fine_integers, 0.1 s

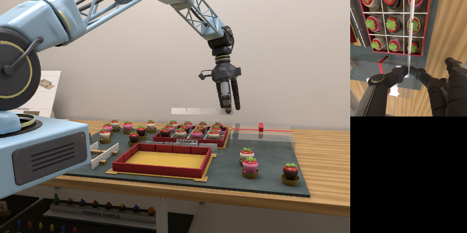R 917 -71 128, -9 -18 -98, 94 31 -14, 0, tips 0 -11 174, 30 100 175, 0 8 177, -30 100 175. Camera -206 -567 353, 81 54 -21, 55 -83 -2
91675,-7103,12847,17953,25148,-3088,0,0,-1141,17445,3034,9960,17475,0,832,17691,-3034,9959,17476

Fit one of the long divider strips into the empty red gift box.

86792,-7989,13627,17993,25227,-3066,0,0,294,16750,3034,9921,17498,0,-1445,16492,-3034,9919,17499
